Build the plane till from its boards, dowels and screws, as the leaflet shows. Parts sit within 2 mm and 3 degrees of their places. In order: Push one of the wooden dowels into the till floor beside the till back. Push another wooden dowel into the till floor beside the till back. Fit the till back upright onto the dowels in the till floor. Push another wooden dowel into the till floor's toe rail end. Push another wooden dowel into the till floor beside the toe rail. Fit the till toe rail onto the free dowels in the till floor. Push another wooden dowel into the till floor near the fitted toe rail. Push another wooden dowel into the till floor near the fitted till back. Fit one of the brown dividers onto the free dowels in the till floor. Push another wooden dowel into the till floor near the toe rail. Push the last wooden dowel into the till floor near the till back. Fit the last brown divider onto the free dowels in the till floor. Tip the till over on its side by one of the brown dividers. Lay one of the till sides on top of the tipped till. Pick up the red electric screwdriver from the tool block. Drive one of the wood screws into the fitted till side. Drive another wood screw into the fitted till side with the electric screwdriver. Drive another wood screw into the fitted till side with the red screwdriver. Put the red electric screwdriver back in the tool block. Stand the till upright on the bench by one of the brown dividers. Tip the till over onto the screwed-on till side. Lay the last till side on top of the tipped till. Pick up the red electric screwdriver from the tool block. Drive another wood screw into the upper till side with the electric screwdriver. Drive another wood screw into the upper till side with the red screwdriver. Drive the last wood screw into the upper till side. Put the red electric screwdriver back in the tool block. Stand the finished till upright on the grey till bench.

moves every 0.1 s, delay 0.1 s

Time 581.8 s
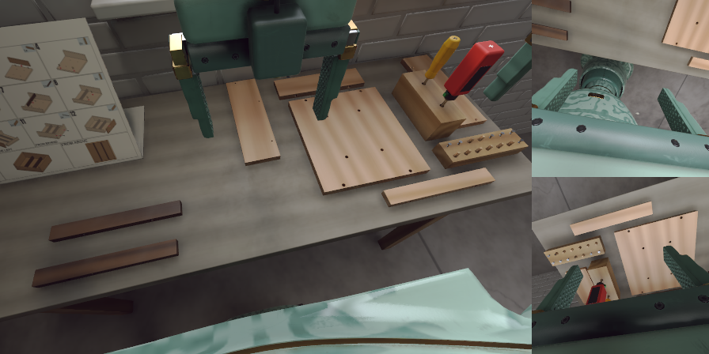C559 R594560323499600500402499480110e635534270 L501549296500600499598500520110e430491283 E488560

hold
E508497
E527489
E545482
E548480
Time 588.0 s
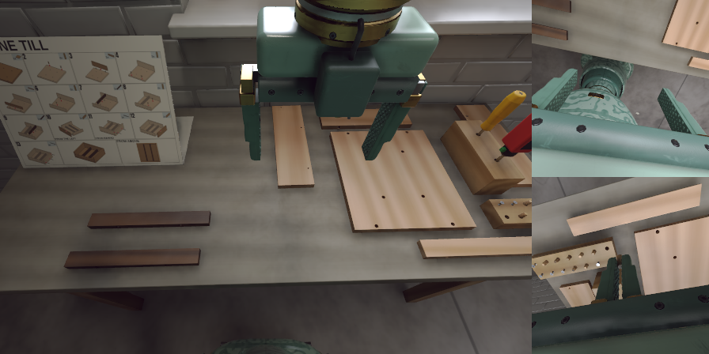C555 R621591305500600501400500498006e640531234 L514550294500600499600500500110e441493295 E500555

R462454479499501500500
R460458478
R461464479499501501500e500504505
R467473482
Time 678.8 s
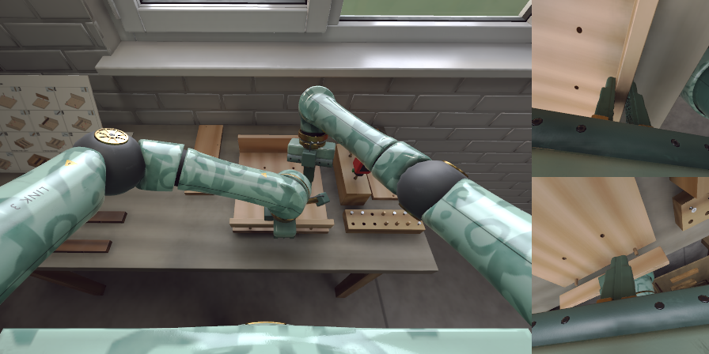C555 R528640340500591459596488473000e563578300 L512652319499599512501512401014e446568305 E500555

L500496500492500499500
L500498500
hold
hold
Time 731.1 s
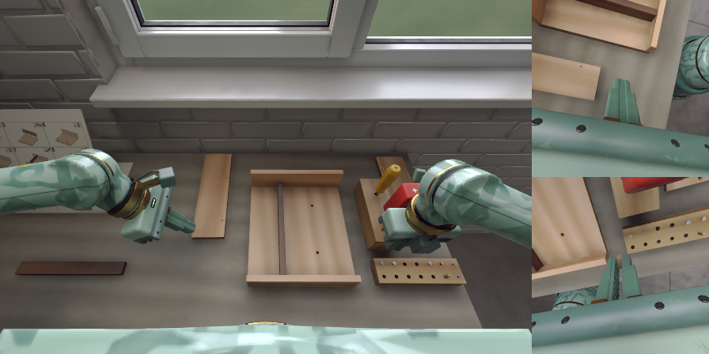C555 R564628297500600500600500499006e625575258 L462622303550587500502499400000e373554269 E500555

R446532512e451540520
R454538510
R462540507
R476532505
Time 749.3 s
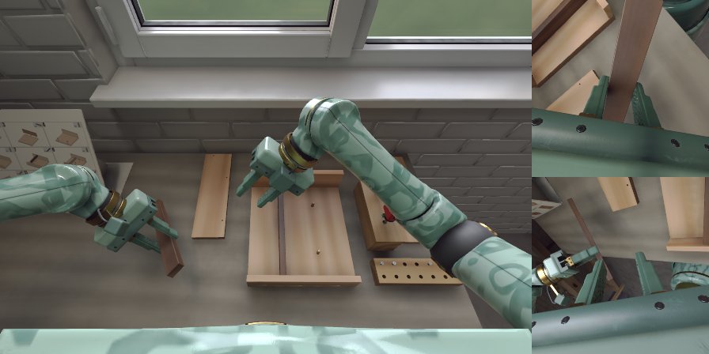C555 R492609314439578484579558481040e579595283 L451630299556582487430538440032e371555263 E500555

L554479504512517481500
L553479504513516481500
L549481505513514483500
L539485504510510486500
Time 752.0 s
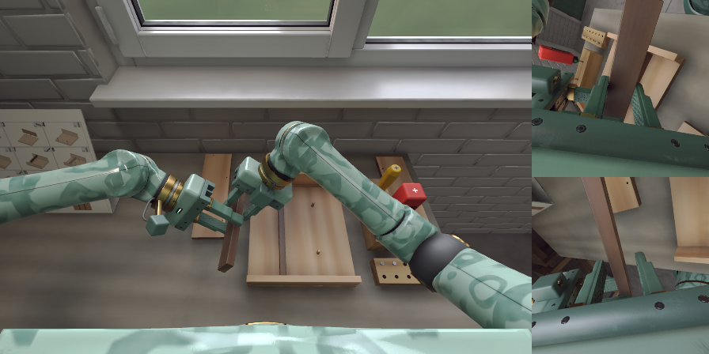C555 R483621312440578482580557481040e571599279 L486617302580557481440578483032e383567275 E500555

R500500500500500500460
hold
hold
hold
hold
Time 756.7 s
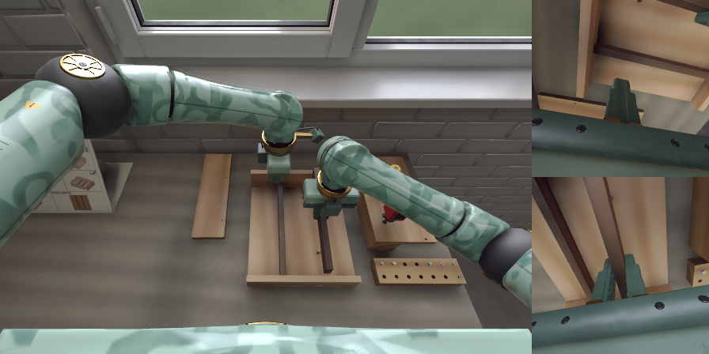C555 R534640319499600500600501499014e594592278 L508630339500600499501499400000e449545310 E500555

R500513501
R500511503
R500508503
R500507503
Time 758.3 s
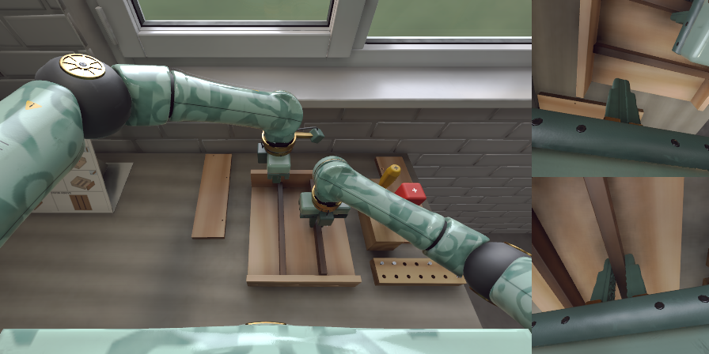C555 R535656321500600500600500500014e590597275 L508630340500600499501499400000e449545311 E500555

R500510500
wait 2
R500510500
R500511500
hold
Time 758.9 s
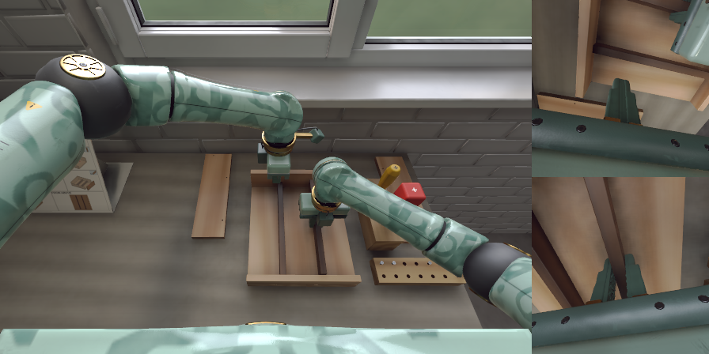C554 R534657322500600500600500500014e590597275 L508630340500600499501499400000e449545311 E500555

R500509500
R500506500
R500502500500500500512
R500495500e500500498
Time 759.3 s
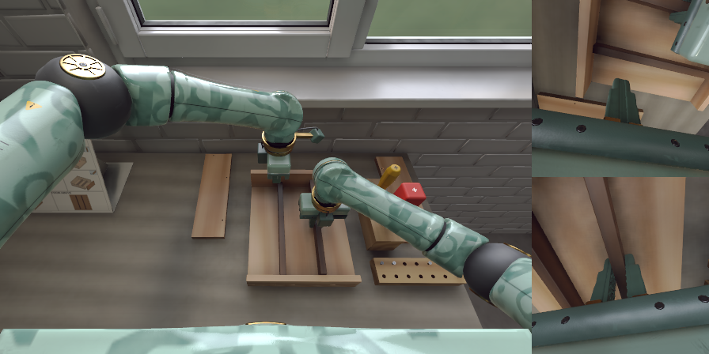C555 R535657321500600501600500500017e590597274 L508630339500600499501499400000e449545311 E500555

R500485500500499500500e501498501
R500477502500497500500
R501477507500494500500 L500501498
R500482518500486500500 L497508494
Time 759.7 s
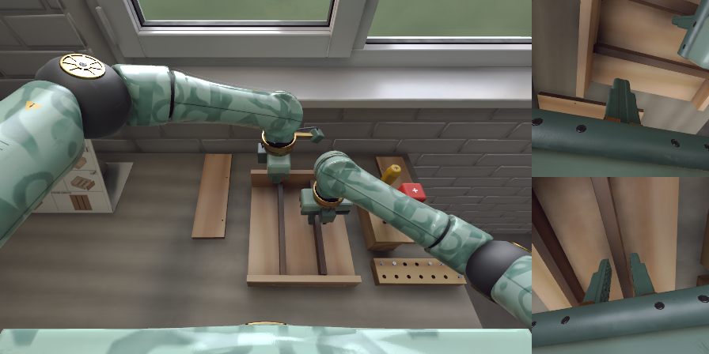C555 R535651322500600501600500503026e591596275 L508630339500600499501499400000e449545311 E500555

R500490526500479499500 L496516487
R499496532500475500500 L501524474
R499499533500474500474 L510528462
R500500527500478500500 L521527454e520510496
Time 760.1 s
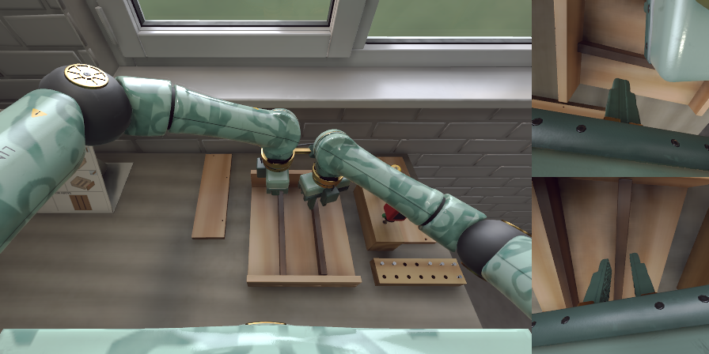C555 R535647333500600500595500532026e588592282 L508638332500600499501499400000e448548310 E500555

R500500518501484500500 L529522453
R501499509501492500500 L532519454
L533517455e526523489
R500500500 L535510461e523530486
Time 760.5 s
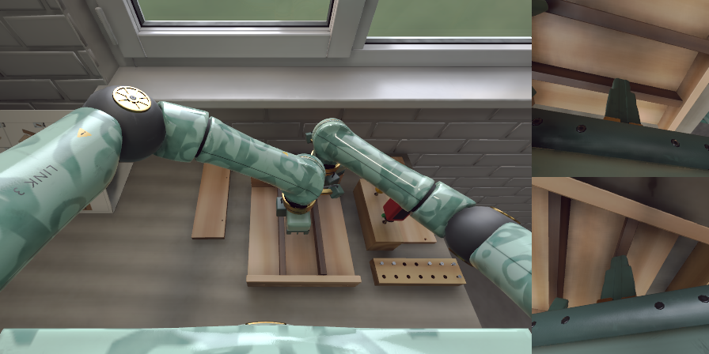C555 R534647340500600500586500550000e584590286 L520647313500600499501499400000e458553308 E500555

L537503468500499500500e524527484
L531496479e521518486
L524493489e516508490
R499505500 L512499497
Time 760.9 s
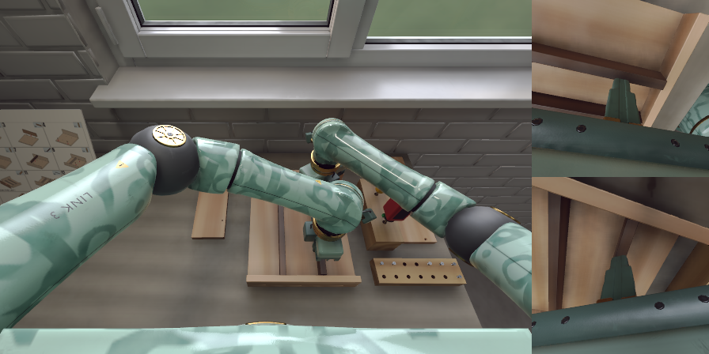C555 R534647340500600501586499550000e584590286 L534648301499600499502499400000e467563302 E500555

R499510500 L504508499
R500512499 L500511500
R501511499 L500510500500500500500e499512495
R500511499 L500513500e498516494
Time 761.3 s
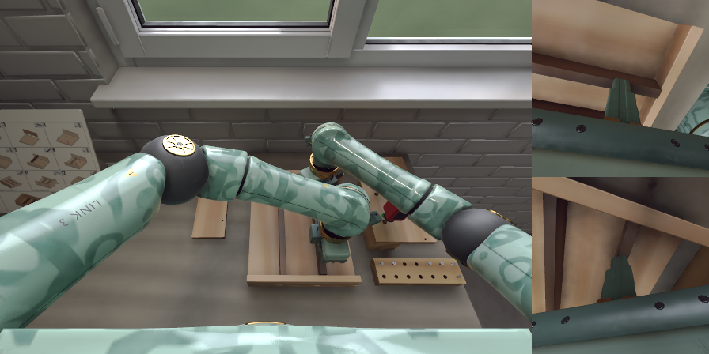C555 R535651341500600501587499550000e583591286 L536650301499600499502499400000e471566300 E500555

R500515499 L500516500e499517493
R500516499 L499517500
R500516499 L500517500
hold
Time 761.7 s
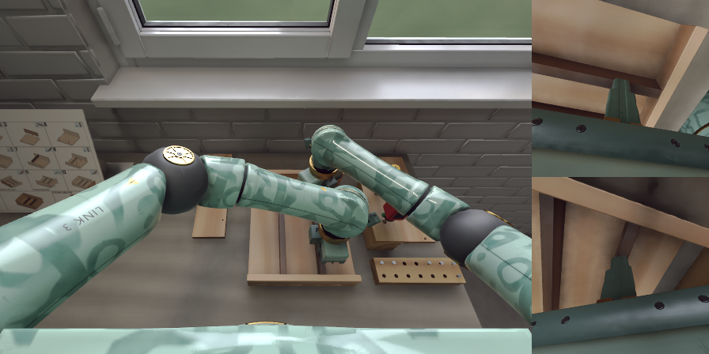C554 R535653341500600501586499550000e583591287 L536652302499600500502500400000e470569299 E500555

L500514500
R501513499
hold
L500514500
R501514499 L499515500
R501516499 L499517500
R501517499
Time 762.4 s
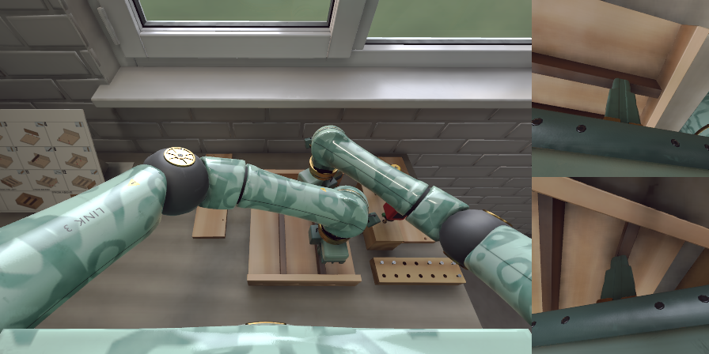C554 R535653341500600501586499550000e583591287 L536652302499600500502500400000e470570299 E500555

R501518499
hold
hold
R501513499 L499512501
R501508499500500500500 L499507501
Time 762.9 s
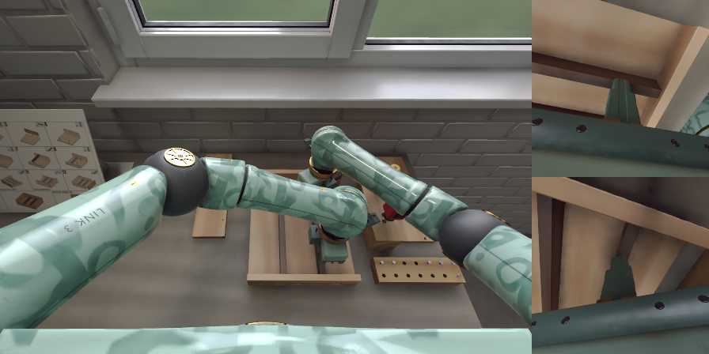C554 R535653342500600501586499550000e582591287 L536653302499600500502500400000e470570299 E500555

R501497500 L500497501
R500486500 L500487502
R499479500 L500480501
R499481498 L499482499
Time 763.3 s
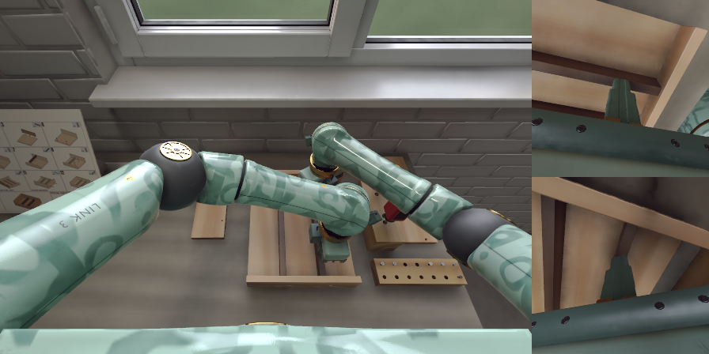C555 R534648340500600501586500550000e584590286 L536648301499600499502499400000e468567299 E500555

R500489499501500500500 L500490499
hold
L500500500
R500500500
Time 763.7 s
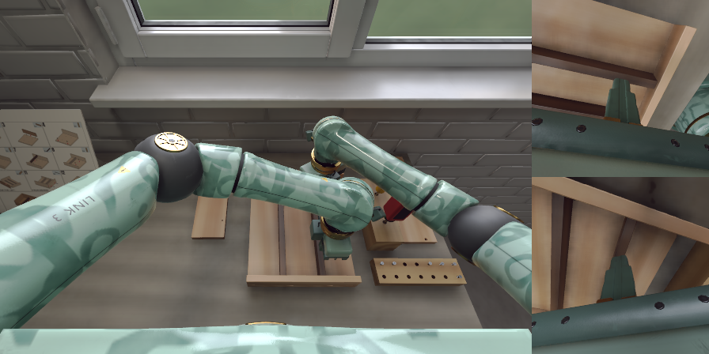C555 R534646340500600502586499550000e585589286 L536645301499600499502499400000e468565300 E500555

R500499500
R500494500e501491502 L500495500e499499497
R500486500e503477504 L500486500501500500500e498496494
R500479499e504467505 L500480499e497492491
R500478498e503466504 L500479499e498490490
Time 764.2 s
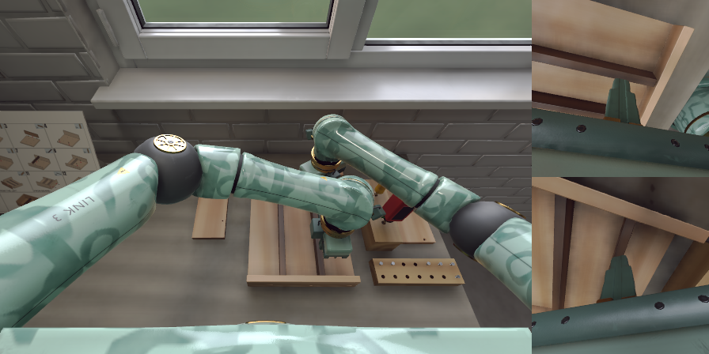C555 R534645341500600502586499550000e585587288 L536645302499600499502499400000e468567300 E500555

R500484499e502472503 L500483499e498493491
R500491500e501481504 L500490500e498500493
Re501492503 Le499505496
L500500500
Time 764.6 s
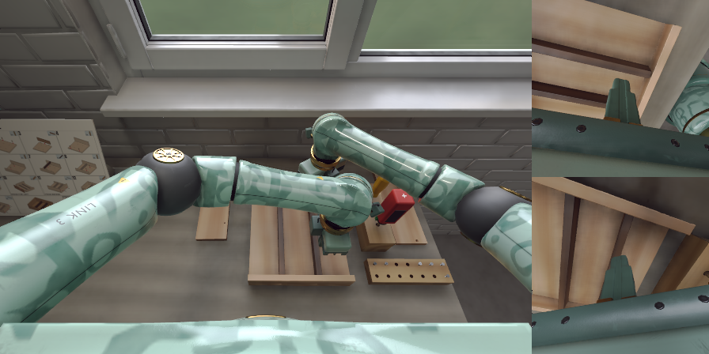C555 R534646343500600502586499550000e587583292 L536646304499600500502500400000e467572299 E500555

hold
hold
L489495500500500498500
R499499499500500500538 L477489500499500495500
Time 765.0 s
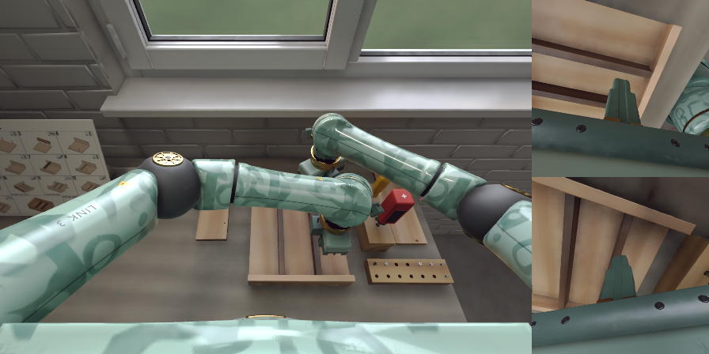C555 R534646343500600502586499550000e587583292 L536646304499600500501500400000e466573298 E500555

R495495495504503500500 L460482502499500492500
R489491490508506500500 L448477502500500490500
R483489483514510501500 L441474501500500488500
R478489478519514502500 L440472501499500488500
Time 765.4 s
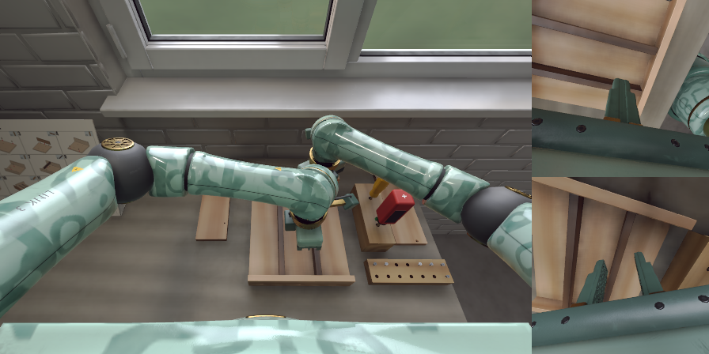C555 R533644341500600507588496546038e589583290 L521639305509600500501500400000e444571304 E500555

R475497474522516503500 L439472501499500488500
R474506474523516505500 L440472501499500488500
R473519473523515507500 L439472501499500488500
R474528474522514508500 L439472501499500488500
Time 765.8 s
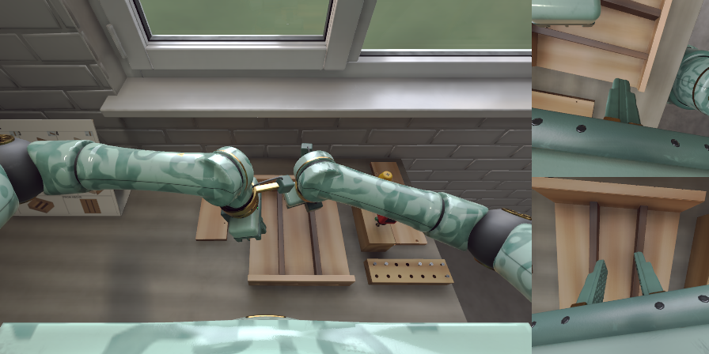C555 R523643331500593537597490524038e590590283 L496627306527596500502500400000e409566299 E500555

R477533477520513507500 L440473501499500488500
R480534480518510507500 L443474501500500488500
R486528485513507505500 L454479501500500490500
R493518491508504503500 L469485501500501493500
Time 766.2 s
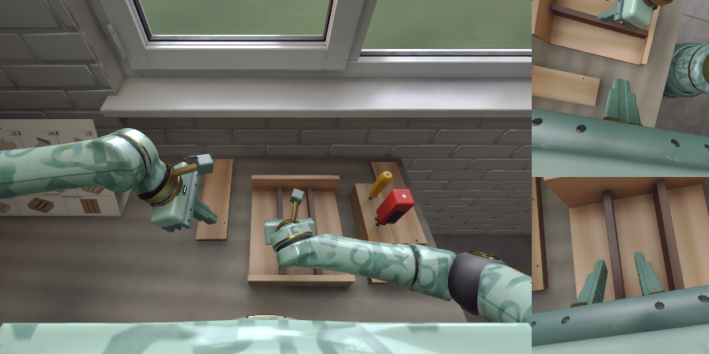C555 R513655322500578562600497503038e583602271 L471616306544590500502499400000e380557278 E500555

R498510496 L485492501
R500504499 L495497501
hold
hold
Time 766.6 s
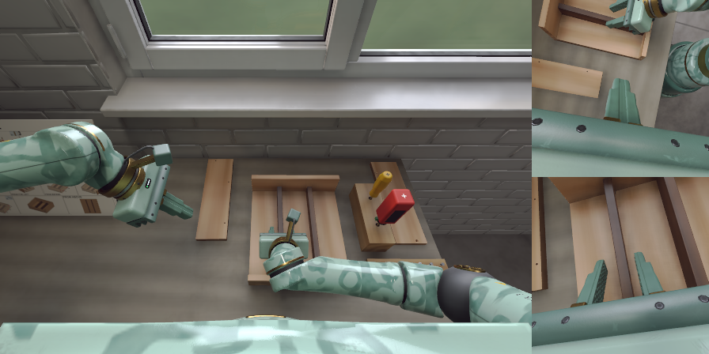C555 R510660319500574567600500500038e581605267 L462612307550587500501499400000e373553270 E500555

hold
hold
R501500501
hold
hold
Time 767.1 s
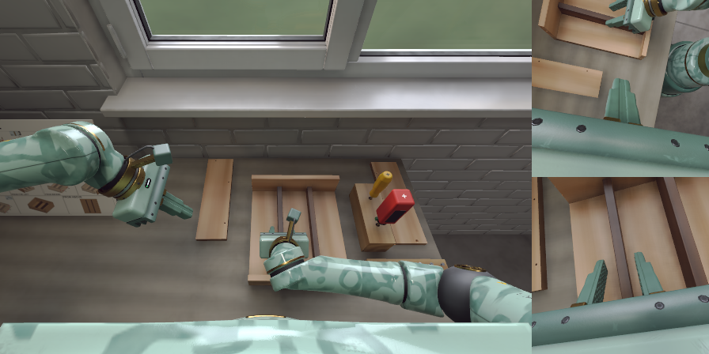C555 R511660319500574567600500500038e581604268 L462612307549587500501499400000e374553270 E500555

hold
R500503503
R500507506500500501500
R500512510
R500514513
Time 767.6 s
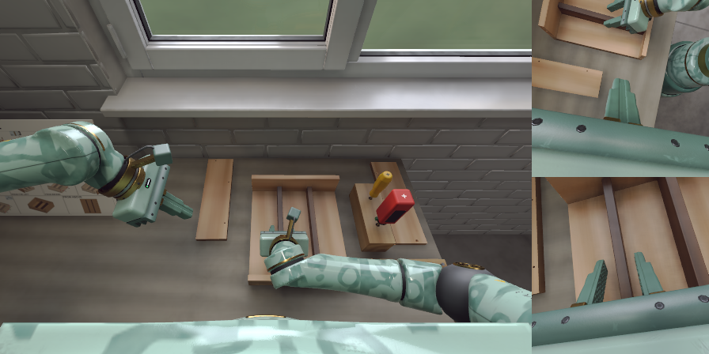C555 R511663321500574567600501500038e580604268 L462612307549587500501499400000e374553270 E500555

R500513512
R500510510
R500507506
R500504503
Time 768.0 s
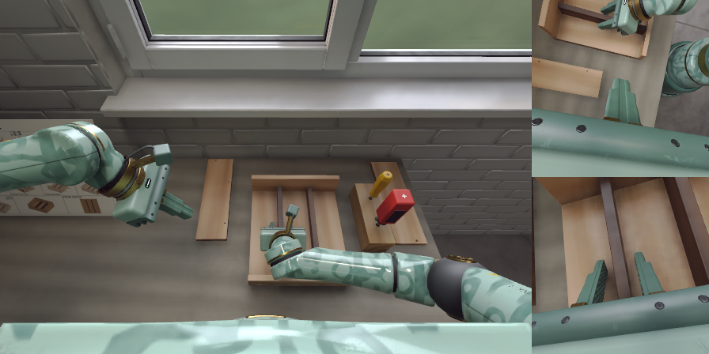C555 R511668326500574567600501500038e578603271 L462612307549587500501499400000e374553270 E500555

hold
R500500500
R500500500500500500462
hold
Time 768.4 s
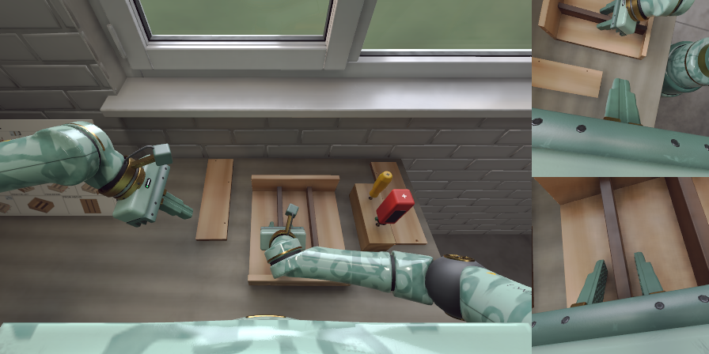C555 R511669327500574567600501500033e577603271 L462612307549587500501499400000e374553270 E500555

hold
R500499500
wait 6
R500495500500500503500
R500491500500500505500
R501484500500501509500
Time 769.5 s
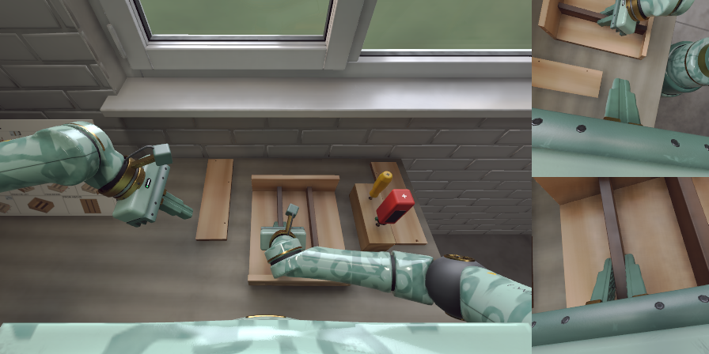C555 R511668326499574567600501500014e578603271 L462612307549587500501499400000e374553270 E500555

R501478500500500513500
R500473500500500516500
R499467499501500517500
R499464499501500519500
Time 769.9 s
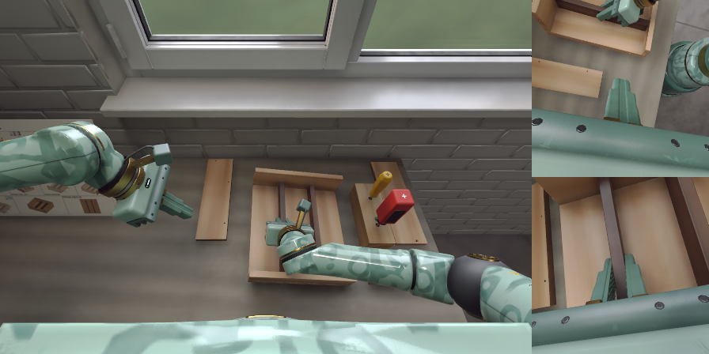C555 R511661327487573567598518499014e586601271 L462612307549587500501499400000e373553270 E500555

R500462500501501520500
R500464500501503520500
R499465500502504520500 L500500499
R500469500503506519500e514496491
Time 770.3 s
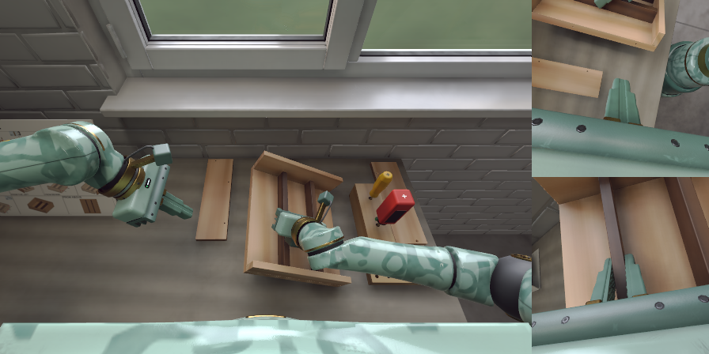C555 R511647327467566568588548497014e598596268 L462612307549587500501499400000e373553269 E500555

R501472501503507518500
R502477501503508518500
R503479501504509518500
R505481499504510517500
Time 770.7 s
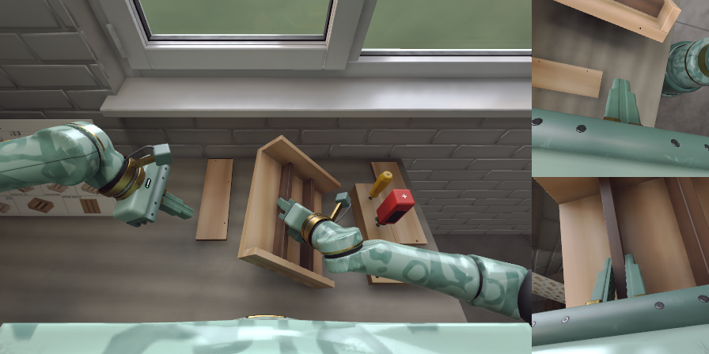C555 R511636328456552573569572491014e603596263 L462612307549587500501499400000e373553269 E500555

R507482498504509518500
R509485498506509518500
R511488498507509518500
R513490497507509517500
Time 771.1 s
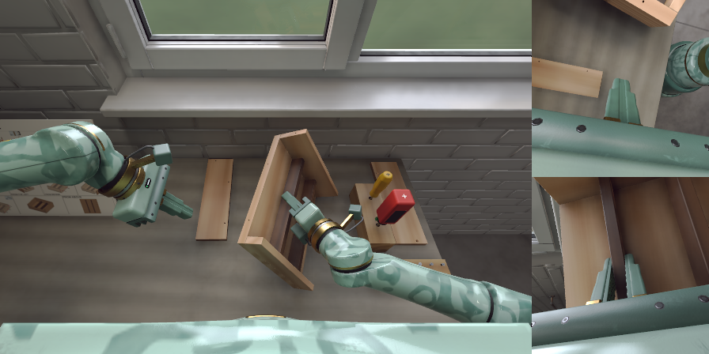C555 R514630328455535583544589487014e604600252 L462612307549587500501499400000e374553270 E500555

R516491497507509517500
R519493496508507518500e497505470
R521496495508505518500e499502475
R520500496507504515500e501499484
